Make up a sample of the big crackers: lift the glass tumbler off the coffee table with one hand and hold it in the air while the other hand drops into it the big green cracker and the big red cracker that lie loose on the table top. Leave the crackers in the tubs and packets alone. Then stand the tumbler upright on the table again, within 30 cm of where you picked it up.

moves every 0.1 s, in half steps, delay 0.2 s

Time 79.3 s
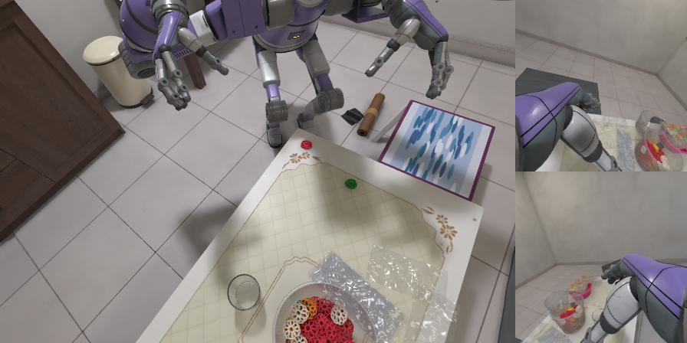C559 R465578347558564450451479415096t515488623i521606624m504606625r487607622e401606416 L557586347459562433410487543096t515512623i521394624m504394625r487393622e623572403

hold
Lm500502500
Li498500500m500519499r500511501
Li496500500m500544485r500542494
Li495500500m501555462r502563467
Lm502540457r503550448
Li498500500m502517470r502522457
Lr501503477
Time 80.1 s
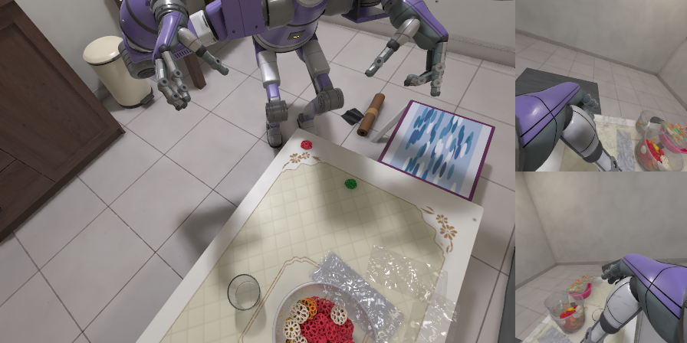C559 R465578347558564450451479416096t515488623i521606624m504606625r487607622e401606416 L557586347459562433410487543073t515512623i516396624m505453590r489457590e623572403

Lm500501494
Lm500500495r500499496
L500502500
L498508498502502498500
L498518496504508496500e499520494
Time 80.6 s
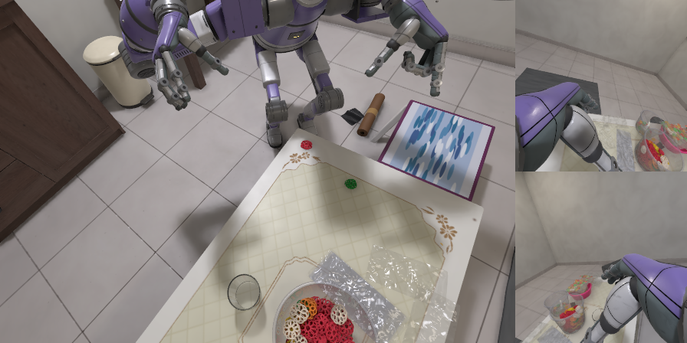C559 R465578347558564450451479416096t515488623i521606624m504606625r487607622e401606416 L557586347459562433410487543072t515512623i515394624m506457575r490460566e623572403

L495528494507512493500e501534490
L495540492509516489500e503548488
Re500498500 L493552491511522487500e503560488
L493560491510526485500e501572490
L495568492510526483500e503582494
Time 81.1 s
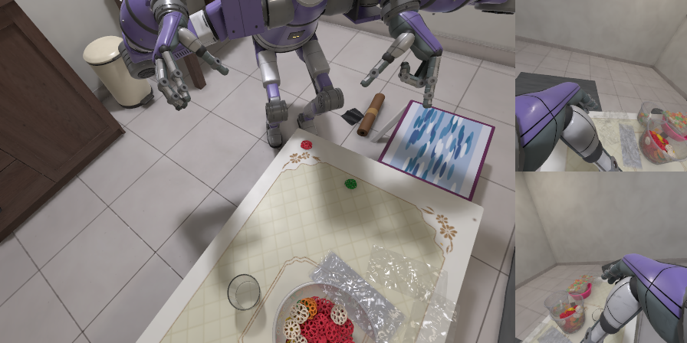C559 R465578347558564450451479416096t515488623i521606624m504606625r487607622e401606416 L555595345457569442415491553072t515512623i515394624m506457574r490459566e624582401

L498576496512528483500e502590500
L500582498512528481500e503596506
L504586502512528481500e497598512
L507586505512528481500e496596521
L513588511512528479500e497596530
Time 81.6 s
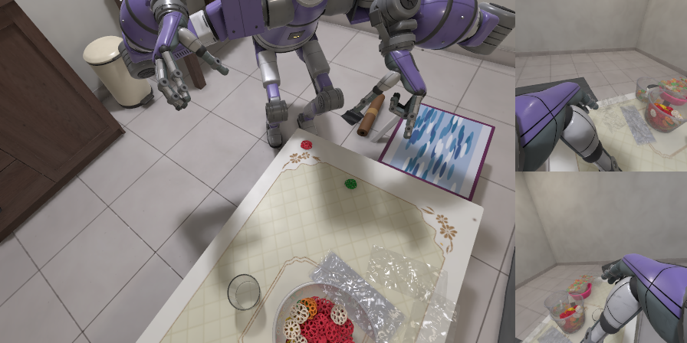C559 R465578347558564450451479416096t515488623i521606624m504606625r487607622e401606416 L555615345457582461430497571072t515512623i515394624m506457574r490459566e624605401

L515586512512524479500e498588534
L516578514510520481500e496580537
L518574516510520483500e494572541
L518568518508518483500e494562541
L518556518506514485500e496548537
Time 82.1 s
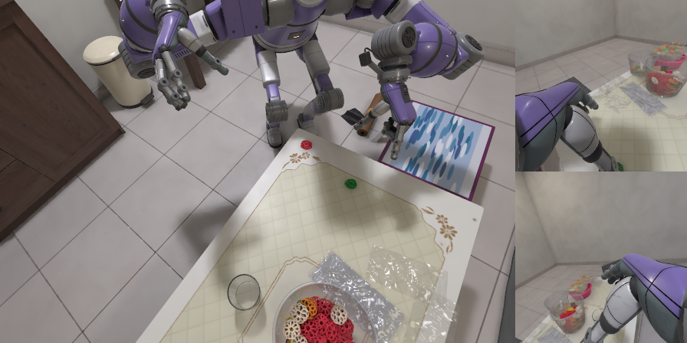C559 R465578347558564450451479415096t515488623i521606624m504606625r487607622e401606416 L559637349466592479447500585072t515512623i515394624m506457574r490459566e623628410

L514546517507510487500e497540530
L511534513505508491500e496528523
L507520507504504496500e495516513
L502508504502502498500
hold
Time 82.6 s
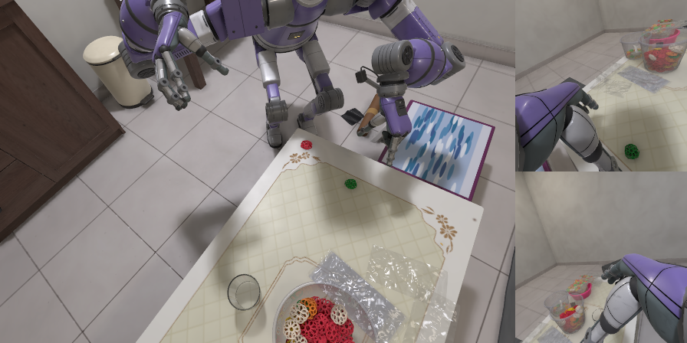C559 R465578347558564450451479416096t515488623i521606624m504606625r487607622e401606416 L563648353473595487455500589072t515512623i515394624m506457574r490459566e622637418

L500500500
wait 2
R499514490500502498500
R496534478500504496500
R494558462499506494500
R493578450499508492500
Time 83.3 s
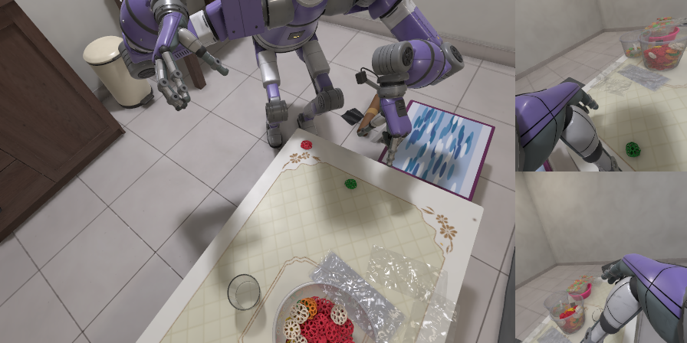C559 R465579345558563449450479416096t515488623i521606624m504606625r487607622e402610415 L563648353474596487455500589072t515512623i515394624m506457574r490459566e622637418

R492590443501510490500
R490596441501510488500
R490596439499510488500
R490594441499510490500
R490594441499512490500
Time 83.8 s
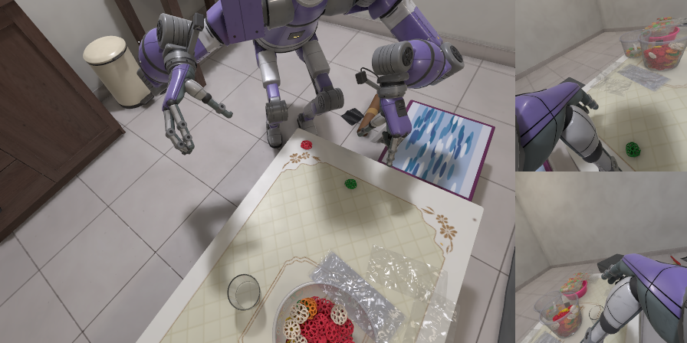C559 R463601331560558445442484420096t515488623i521606624m504606625r487607622e409630418 L563648353474596487455500589072t515512623i515394624m506457574r490459566e622637418

R490594441499512490500
R490598439499512488500
R490594439499510488500
R492594439499510490500
R490592439499512490500
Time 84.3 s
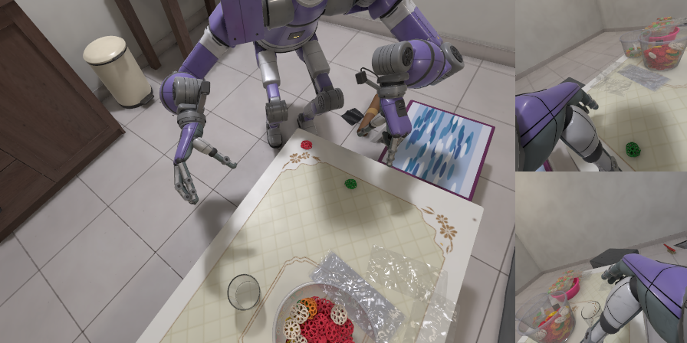C559 R460626315560552439434490426096t515488623i521606624m504606625r487607622e420645420 L563648353474596487455500589072t515512623i515394624m506457574r490459566e622637418

R490594439499512488500
R490594439499512488500e549534485
R490590441499510490500e546526479
R490586445499510490500e550524475
R491570455499510492500
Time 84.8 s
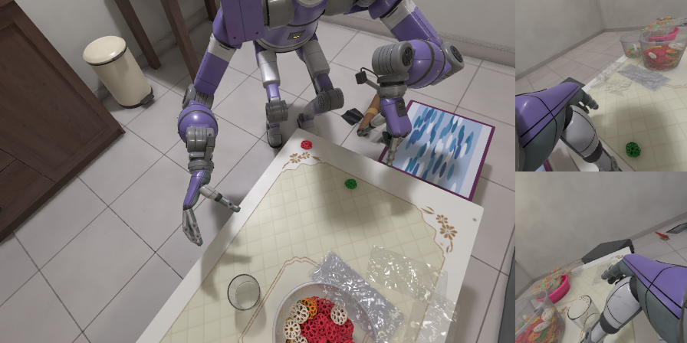C559 R458650299559546433426496433096t515488623i521606624m504606625r487607622e432655417 L563648353474596487455500589072t515512623i515394624m506457574r490459566e622637418

R494546466499508494500
R496522480500504496500
R497508492
hold
hold
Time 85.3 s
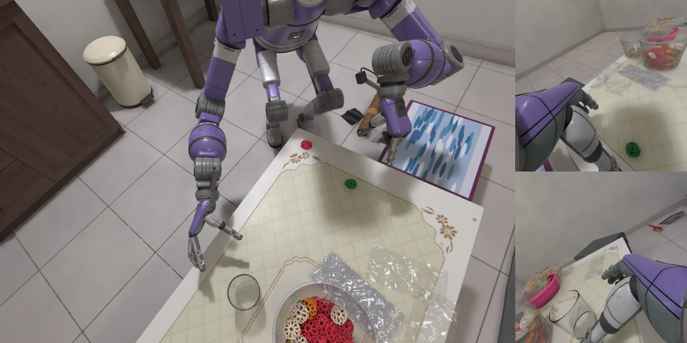C559 R456664290558542430423500436096t515488623i521606624m504606625r487607622e439658413 L563648353474596487455500589072t515512623i515394624m506457574r490459566e622637418

hold
hold
R498498500
hold
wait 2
R506504485t500501500i500499500r500498500
